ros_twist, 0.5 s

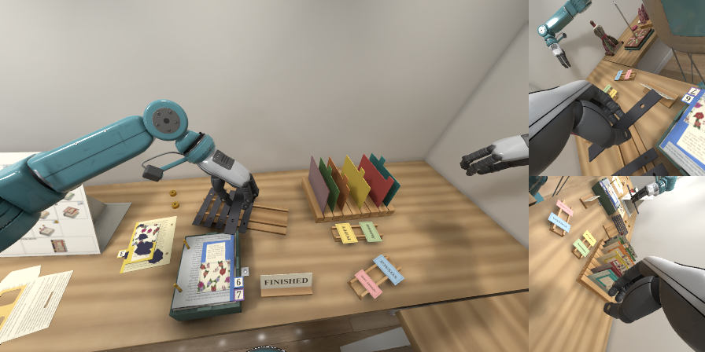R 440 -593 231, 33 -11 -94, 25 97 -2, 12, tips 16 33 124, 22 60 125, 4 61 125. L 438 19 200, -1 -3 -100, 27 96 -3, 20, tips 15 -29 125, 22 -65 126, 4 -64 126. Base. Head -7 44. Camera 156 -10 551, 72 -9 -69, -13 -99 0

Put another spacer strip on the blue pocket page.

right_twist: {linear: {x: -0.001, y: -0.001, z: 0.000}, angular: {x: 0.00, y: 0.00, z: 0.00}}
right_gripper: {position: 0.012}
right_thumb: {thumb_x: 0.000, thumb_y: 0.000, thumb_z: 0.000}
right_index: {index_x: 0.000, index_y: 0.000, index_z: 0.000}
right_middle: {middle_x: 0.000, middle_y: 0.000, middle_z: 0.000}
left_twist: {linear: {x: 0.000, y: 0.000, z: 0.000}, angular: {x: 0.00, y: 0.00, z: 0.00}}
left_gripper: {position: 0.005}
left_thumb: {thumb_x: 0.000, thumb_y: 0.000, thumb_z: 0.000}
left_index: {index_x: 0.000, index_y: 0.000, index_z: 0.000}
left_middle: {middle_x: 0.000, middle_y: 0.000, middle_z: 0.000}
cmd_vel: {linear: {x: 0.000, y: 0.000}, angular: {z: 0.111}}
head: {pan: 0.00, tilt: 0.00}
